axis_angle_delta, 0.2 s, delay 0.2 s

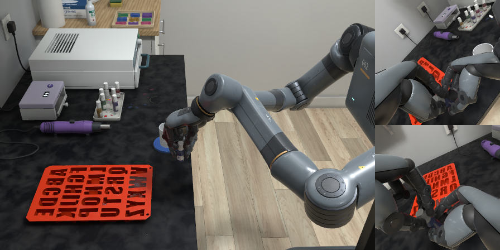R 616 -16 100, 8 86 -50, 96 -20 -19, 5, tips 16 32 123, 25 61 125, 6 45 64, -14 43 56. L 616 -8 141, 0 0 -100, -95 30 0, 6, tips 17 -35 123, 24 -56 124, 6 -59 124, -14 -42 57. Camera 642 875 808, -4 -82 -57, -100 4 2

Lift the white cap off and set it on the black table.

right position: 0.0 0.0 0.1; rotation: 0.82 -0.39 -0.42 0.1; gripper: 0.0; thumb: 0.2 1.0 -0.3; index: -0.1 -1.0 -0.3; middle: 0.0 0.0 0.0; ring: 0.0 0.0 0.0
left position: 0.0 0.1 0.5; rotation: 0.88 0.47 0.02 0.1; gripper: 0.0; thumb: 0.1 -0.9 -0.3; index: -0.1 0.6 -0.2; middle: 0.0 0.3 -0.1; ring: 0.0 -0.1 -0.1
